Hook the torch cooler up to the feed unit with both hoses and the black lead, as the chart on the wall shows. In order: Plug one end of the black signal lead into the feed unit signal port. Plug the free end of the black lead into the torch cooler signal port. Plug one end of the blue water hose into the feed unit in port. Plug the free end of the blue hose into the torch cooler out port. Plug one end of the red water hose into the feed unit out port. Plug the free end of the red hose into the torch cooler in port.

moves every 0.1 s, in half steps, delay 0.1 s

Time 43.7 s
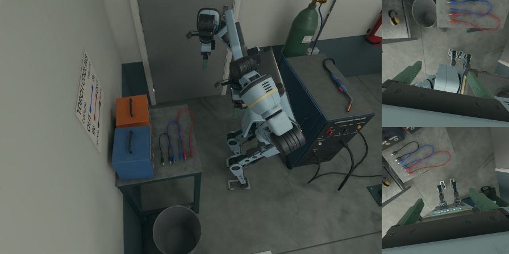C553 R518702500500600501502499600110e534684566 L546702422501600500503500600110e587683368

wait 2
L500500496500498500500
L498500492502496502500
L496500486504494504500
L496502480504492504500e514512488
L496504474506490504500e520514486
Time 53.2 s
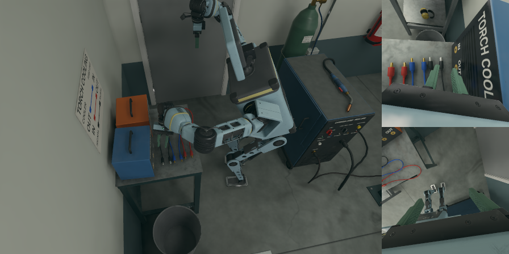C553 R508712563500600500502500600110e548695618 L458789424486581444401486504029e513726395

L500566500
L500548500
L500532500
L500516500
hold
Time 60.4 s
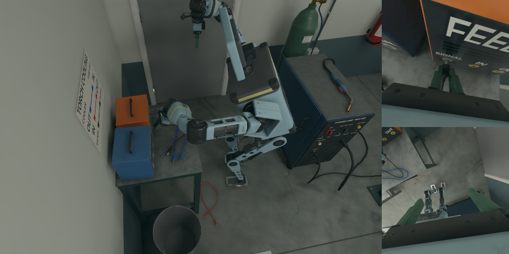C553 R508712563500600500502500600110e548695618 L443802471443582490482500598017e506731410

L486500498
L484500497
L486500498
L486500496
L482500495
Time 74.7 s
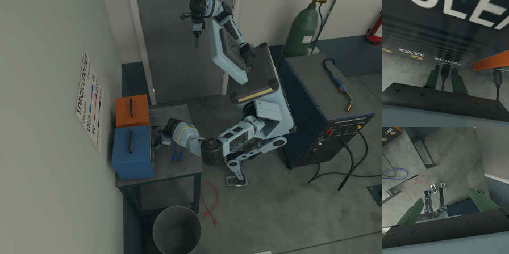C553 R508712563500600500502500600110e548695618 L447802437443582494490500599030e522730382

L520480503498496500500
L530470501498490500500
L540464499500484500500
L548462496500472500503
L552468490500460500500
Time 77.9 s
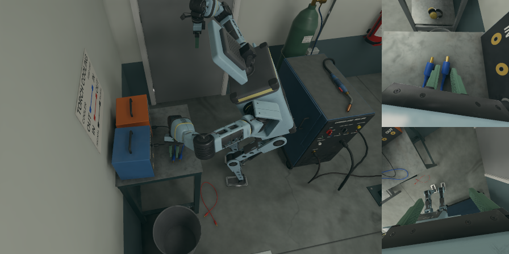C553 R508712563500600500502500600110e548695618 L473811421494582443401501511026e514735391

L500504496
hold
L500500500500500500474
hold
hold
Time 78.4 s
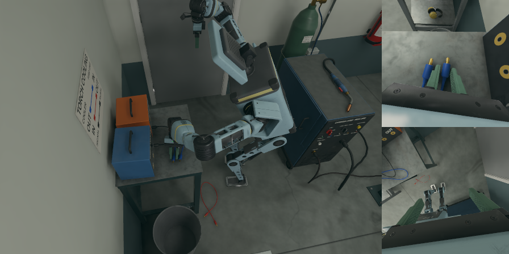C553 R508712563500600500502500600110e548695618 L473812420494582443401501512017e514735391

hold
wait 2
L500482502
L500462502
L502440502
L508424504500502500500
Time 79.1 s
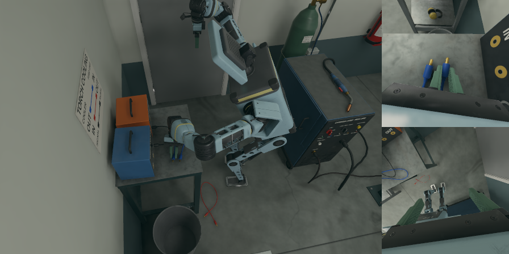C553 R508712563500600500502500600110e548695618 L473807420494582443401500512016e515731390

L527414521500510500500e516448493
L545416541500520500500e514436504
L542434569500530500500e501436528
L527456593498538498500e482454551
L504474610498546498500e470472567
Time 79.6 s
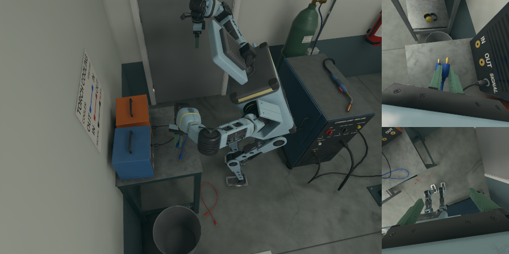C553 R508712563500600500502500600110e548695618 L482786432483582445405500530016e516717394

L484486620500548500500e466484575
L472494619502548500500e468492577
L462498613502550500500e474496571
L443508606500550500500
L425522600500548500500
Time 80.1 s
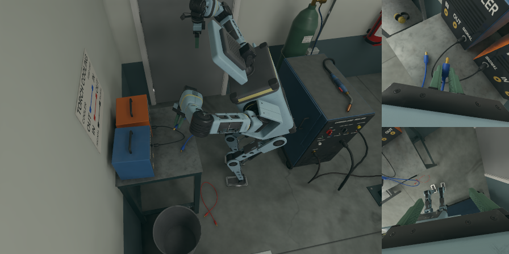C553 R508712563500600500502500600110e548695618 L475783463461582458428501569016e508715415

L411532589502546500500
L403538579502546500500
L408540569500544500500
L422540556500538500500
L447544532502534502500
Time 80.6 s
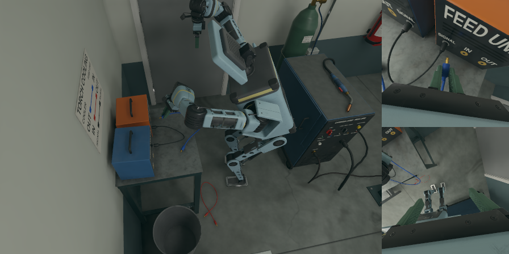C553 R508712563500600500502500600110e548695618 L452793486448583477462502593017e503725429

L468546513502528502500
L482540499500520500500
L488528498500514500500
L494514498
hold
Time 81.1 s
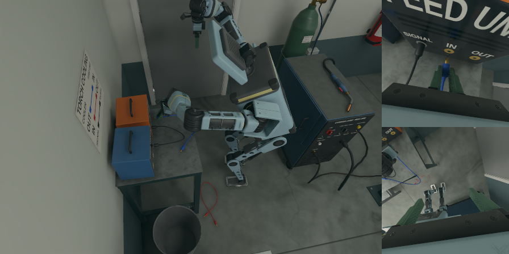C553 R508712563500600500502500600110e548695618 L446803490445583489482501598017e502730427

hold
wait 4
L498500500
L494500500
L490498500
L488496498
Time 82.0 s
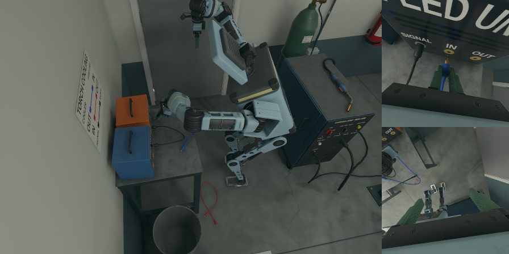C553 R508712563500600500502500600110e548695618 L445803489444582489482501598017e502730427

L490498498
L490500498
L490500498
L490500498
L488500498
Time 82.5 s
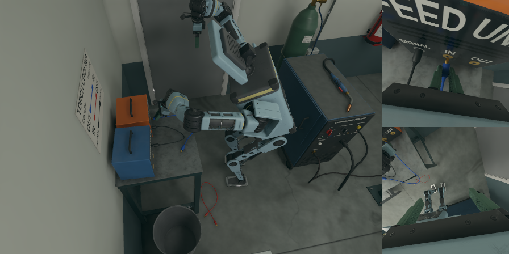C553 R508712563500600500502500600110e548695618 L442802489444582489482501598017e502731427

L488500498
L490500500
L488500500
L486500498
L484500497
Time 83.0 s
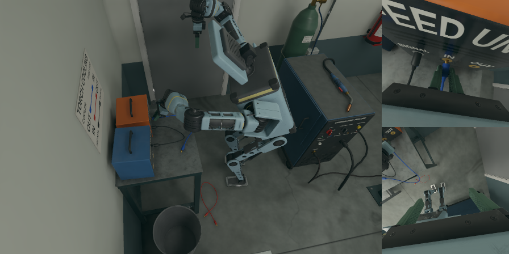C553 R508712563500600500502500600110e548695618 L440802488445583489482501598017e502731428

L486500498
L484500497
L482500497
L480500497
L478500497
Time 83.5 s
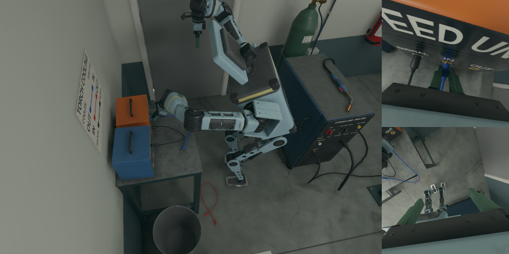C553 R509712563500600500502500600110e548695618 L439802488446583489482501598017e502732429

L478500497
L478500497
L474500495
L496502500500500502500
hold
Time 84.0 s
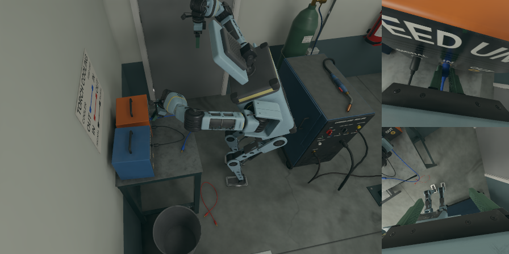C553 R509712563500600500502500600110e548695618 L438802488446584489482501598017e501732429

hold
hold
hold
hold
L496500500502502502500
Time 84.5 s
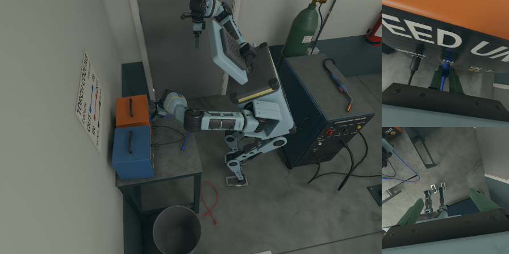C553 R508712563500600500502500600110e548695618 L438802488446583489482502598017e501732429

hold
hold
L500500502500500502500
L502500502
L504500502
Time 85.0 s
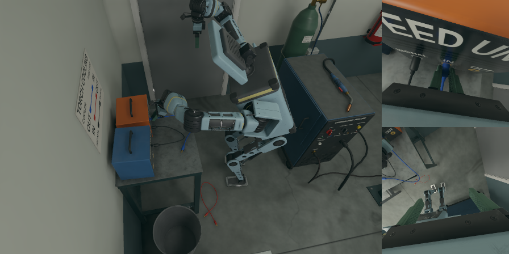C553 R508712563500600500502500600110e548695618 L438802488444582489482501598017e502732428

hold
hold
L500500502500500500515
L498498502500500500513
L508488502502498500500
L524474501502494500500
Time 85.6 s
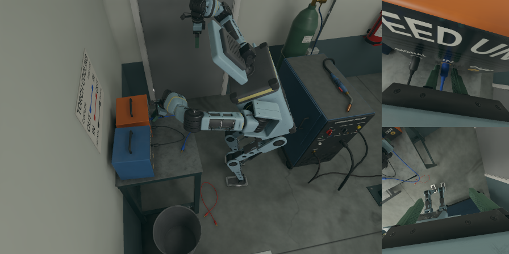C553 R508712563500600500502500600110e548695618 L438802488444582489482501598030e502731428

L544464491500488500500
L561460478500480500500
L573464456502466500500
L582472437502456500503
L578484430500452500500
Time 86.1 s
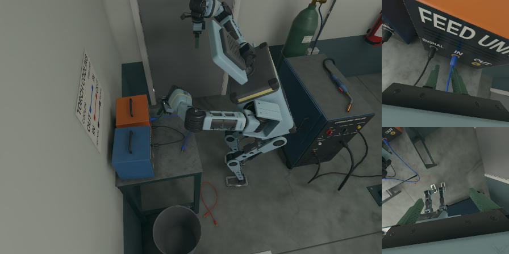C553 R508712563500600500502500600110e548695618 L453792481447582479462499593030e504723420

L568494432500450500500
L564500432500450498495e509490476
L564502430498450498500
L564502430498448500500
L564504432500448500500
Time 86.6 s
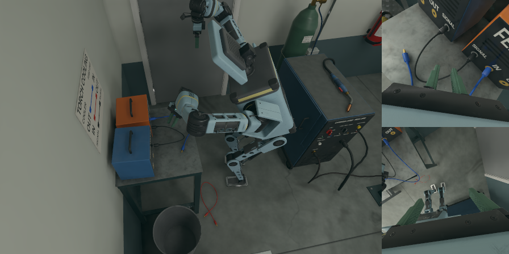C553 R508712563500600500502500600110e548695618 L471791462462582458425499566028e507721412

L560512438500452500500e511496470
L556524444500456500500e511488480
L545540455500464500500e504504486
L535552465500474498503e498524490
L525546477498484498500
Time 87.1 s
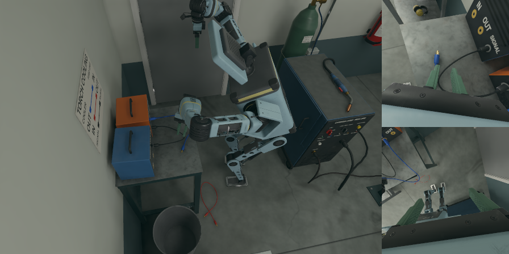C553 R508712563500600500502500600110e548695618 L486797447480582446405498532028e509722406

L516530487500490500495
L508516494500494500500
L502506498
hold
L500500500
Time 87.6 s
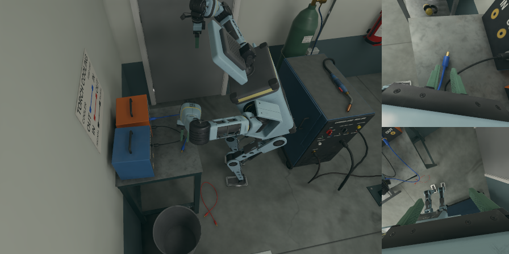C553 R508712563500600500502500600110e548695618 L489803445485582444403499525025e508725405

hold
hold
L494512488500504500500
L491526478500506500500
L491532474
L493532476500502500500
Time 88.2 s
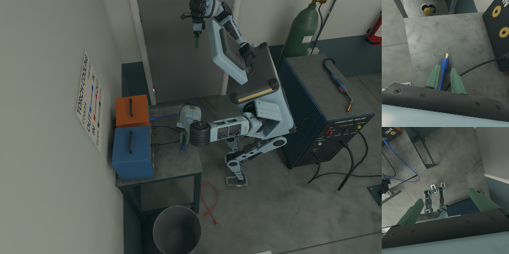C553 R508712563500600500502500600110e548695618 L487808441483582445404499528025e509727403

L495528482
L496522486
L496512490
hold
hold
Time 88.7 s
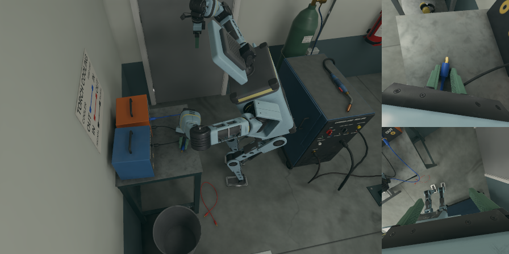C553 R508712563500600500502500600110e548695618 L487812438483582445404499528025e509730401

L500502500500500500474
hold
hold
hold
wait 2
L498484498500506500500
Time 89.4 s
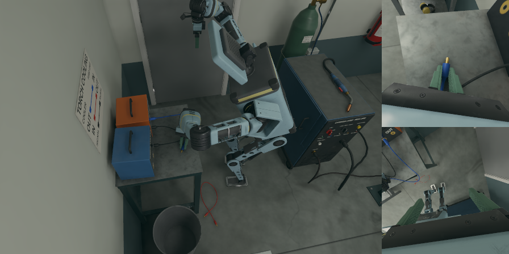C553 R508712563500600500502500600110e548695618 L487812437483582445404499528017e509730401

L496464496500512500500
L496440494500516500500
L492428490500522500500e529448469
L479436481500534500500
L467452475500542500500
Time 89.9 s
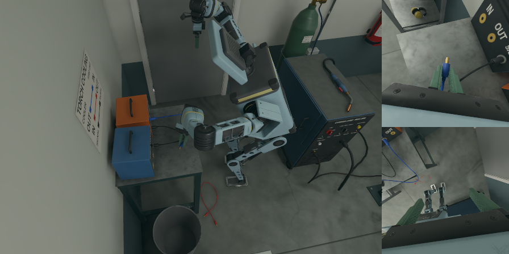C553 R508712563500600500502500600110e548695618 L484797435472582450412499547017e516720394

L457474471500546498500
L453490470498548500500
L449498470498550500500e540524441
L449498470500550500500e544528441
L449500468500548500500
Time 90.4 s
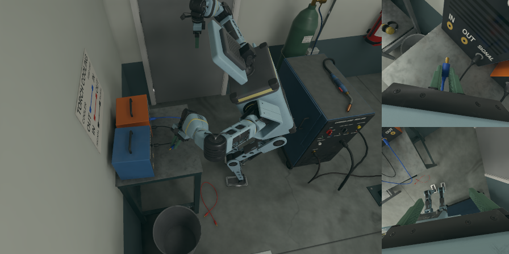C553 R508712563500600500502500600110e548695618 L471794427454582467442500581017e527722379

L451500468500548500500
L457504475500546500500e541534455
L463510479500542500500e533536465
L470526485500536500500
L476538493500528500500
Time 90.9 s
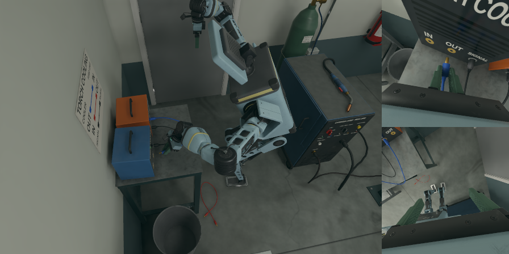C553 R508712563500600500502500600110e548695618 L459797421445582488479499598017e536729369

L484538499498520500500
L490526502500514500500
L496514500
L500504498500502500500
hold
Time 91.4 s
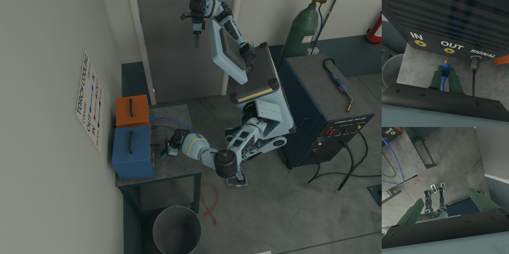C553 R508712563500600500502500600110e548695618 L457803421444582495490500600017e536732368

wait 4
L498500500
L494498502
L490498502
L488498500
L488498500
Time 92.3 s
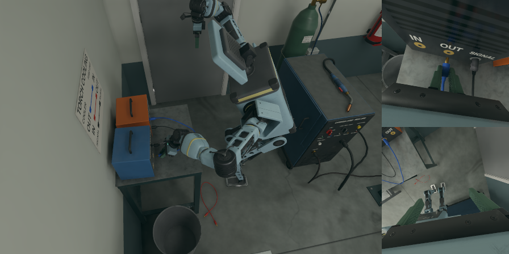C553 R508712563500600500502500600110e548695618 L455803421444582494490500599017e535732369

L490496500
L490498500
L488498500
L488500498
L490500498
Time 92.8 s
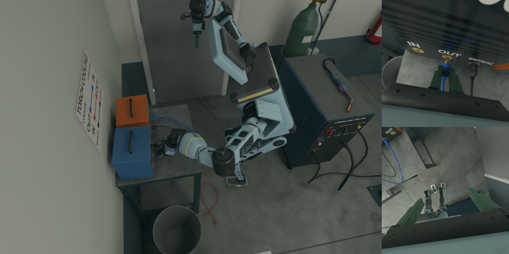C553 R508712563500600500502500600110e548695618 L452802421444582494490500599017e534731370

L490500500
L488500500
L486500500
L484500499
L486500500
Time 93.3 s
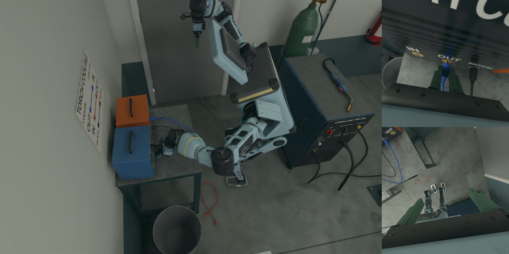C553 R508712563500600500502500600110e548695618 L450802420444583494490500599017e532731371

L484500499
L482500499
L480500497
L476500497
L478500499
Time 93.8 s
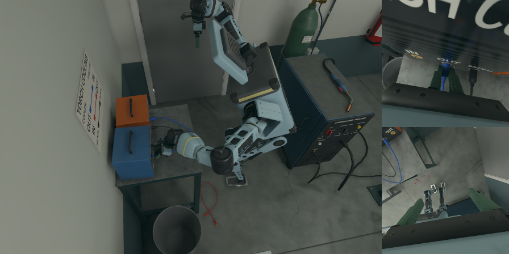C553 R509712563500600500502500600110e548695618 L449802420445583494490500599017e532731372

L498502500500500502500
hold
hold
hold
hold
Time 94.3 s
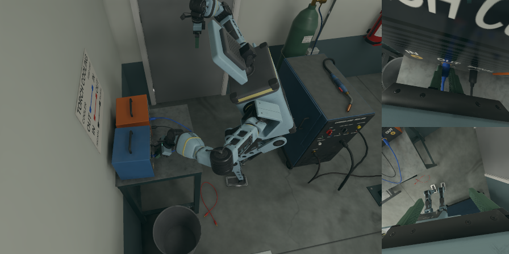C553 R508712563500600500502500600110e548695618 L449802420444583494490500599017e532732372

hold
L500500502500500502500
L502500502
hold
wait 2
L504500502500502500515
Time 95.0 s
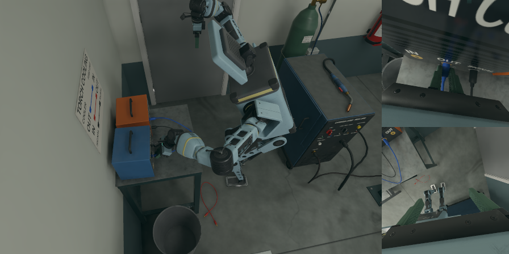C553 R508712563500600500502500600110e548695618 L449802420444582494489500599017e532732372

L504500502500502500513
hold
hold
L506494500
L516482501
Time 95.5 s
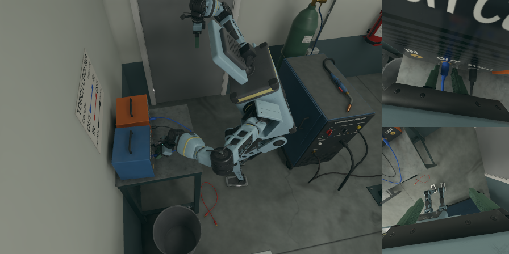C553 R508712563500600500502500600110e548695618 L450802420443582494490500600030e533732371

L528468503500500500504
L540454505
L548440506502500500513
L554430506
L552430506500500498509e537474483
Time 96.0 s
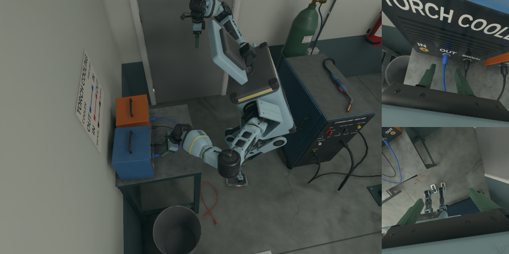C553 R508712563500600500502500600110e548695618 L461788421443582495490499600047e541728366

L546436505e530478487
L538448505500500500504e522494491
L528462503e516506491
L518476501e508506496
hold
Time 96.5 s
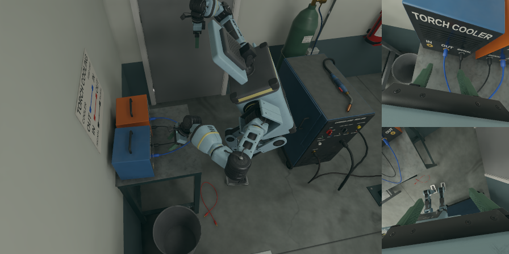C553 R508712563500600500502500600110e548695618 L470775422443582495490499600060e548727363

hold
hold
hold
L500500500 B496502500
B486507500
B472515500
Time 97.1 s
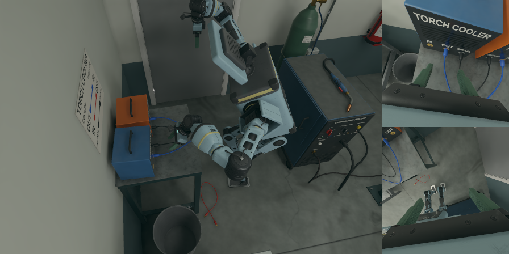C553 R508713563501600500502500600110e550695617 L471775422443582495490500600060e550727361

L508496496500500500500 B461521500
B455524500
B455524500
L498502502 B461521500
B472515500
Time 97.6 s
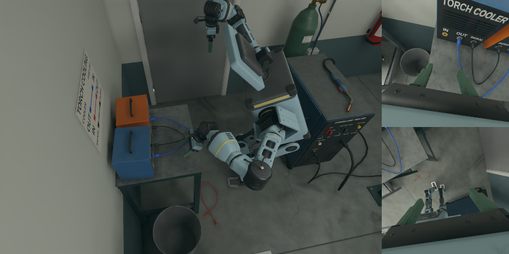C553 R531712550500600500502500600110e573695604 L493774409443582495490500600060e572727349

B486507500
hold
hold
hold
hold
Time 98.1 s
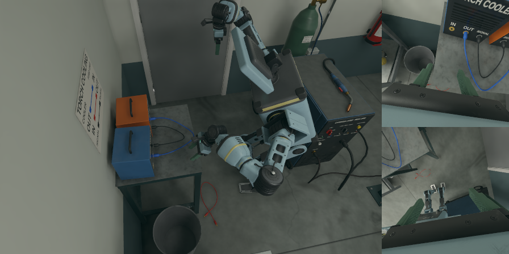C553 R536713548500600500502500600110e576695602 L498775407444582495490500600060e575727347

hold
hold
hold
L506504486500496500503
L515508470500490498494
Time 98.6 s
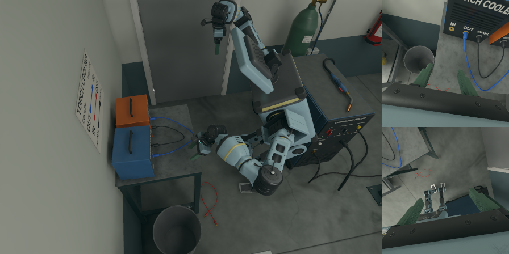C553 R536712547500600500502500600110e576695602 L498775406444582494490500599060e576727346

L522512453502482496500
L528516437502478496488
L539522419502472496500
L545528403502466494493
L551534396502462492500
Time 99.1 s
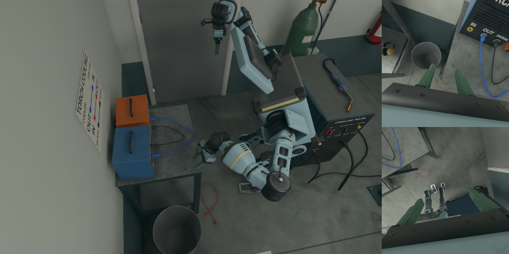C553 R536712547500600500502500600110e576695602 L506779389448584484469499595041e590735340

L555540396502458492494
L557550402502458492500
L559562410502458494500
L561576422500460496500
L560588434500462498500
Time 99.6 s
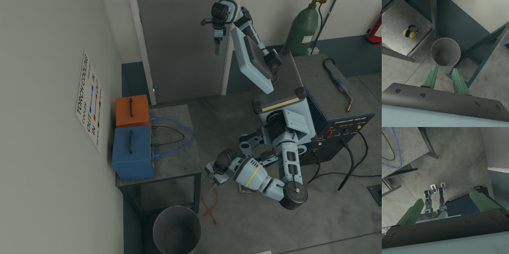C553 R536712547500600500502500600110e576695602 L521793362463588469435500576034e608745337

L558596450500464500500
L555600460498466500500
L555602466498466500500
L553604468500466500500
L551606476500468500500
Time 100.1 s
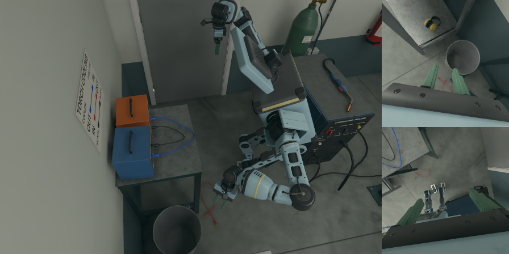C553 R536712547500600500502500600110e576695602 L537820349476588459414500550034e615747337

L546608485498466500500
L538610497498466502500
L532612507498466502500e412516511
L525614519498466500500e399534519
L519614531496466500500
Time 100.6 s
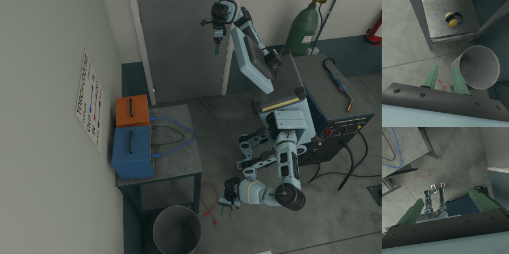C553 R536712547500600500502500600110e576695602 L548851348490587452402501520034e594751339

L513610540496468502500
L511608546498468502500
L506606552498468502500
L502602556496470502500e426582572
L498598562496474500500
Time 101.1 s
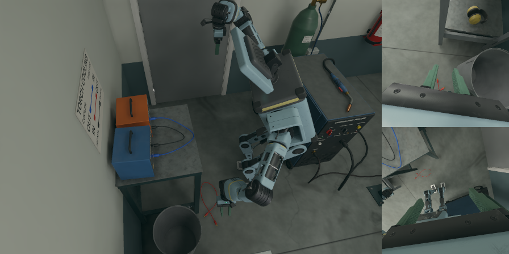C553 R536712547500600500502500600110e576695602 L552882360506585448401500489034e570772355

L494596568496478500500
L494590572496480500500
L492582570496480500500
L490568562496484500500
L492556552498488498500
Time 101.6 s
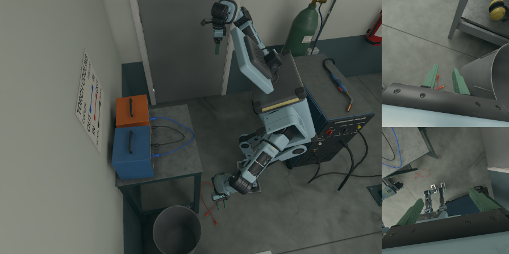C553 R536712547500600500502500600110e576695602 L551907379518583447405500468034e561795379

L493542538498490500500
L495530526
L498514514500498500500
hold
L500500498
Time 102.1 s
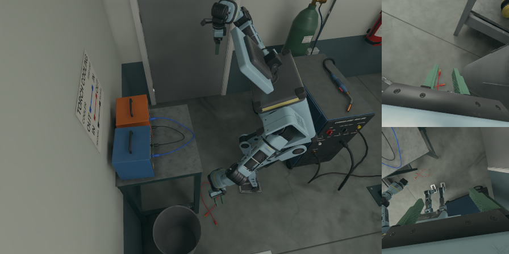C553 R536712547500600500502500600110e576695602 L550915387522582447407500462034e562801389

hold
hold
R500506500 L500504500
R498514500e498512502 L502512500e500512498
R494524500500500498500e494522500 L504520500e500520494
R492532500500500496500e490530500 L502524500e500526494
